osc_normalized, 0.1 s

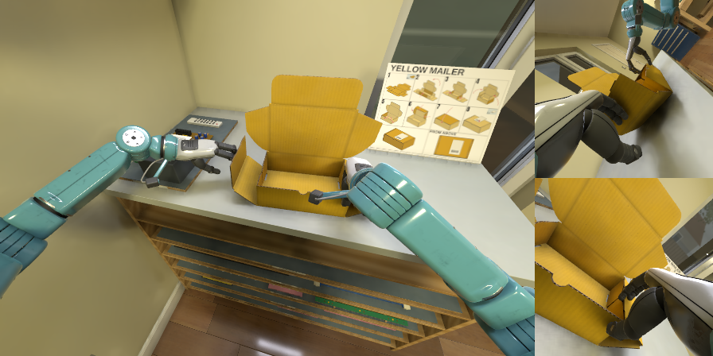R 547 -81 957, 31 -3 -95, 95 -7 31, 50, tips 14 15 125, 21 73 125, 2 88 125. L 574 247 945, 43 -38 -82, -24 82 -51, 52, tips 15 -13 124, 21 -80 125, 4 -80 125. Base. Head 14 43. Camera 169 20 1314, 71 18 -68, 25 -97 0

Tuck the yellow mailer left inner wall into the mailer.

[0.000, 0.000, 0.000, 0.000, 0.000, 0.000, 0.27, 0.000, 0.000, 0.000, 0.000, 0.000, 0.000, 0.000, 0.000, 0.000, 0.009, -0.078, 0.023, -0.029, -0.029, 0.008, -0.14, 0.000, 0.000, 0.000, 0.000, -0.008, 0.000, 0.000, 0.000, 0.000, 0.000, 0.000, 0.000, 0.000, 0.000]
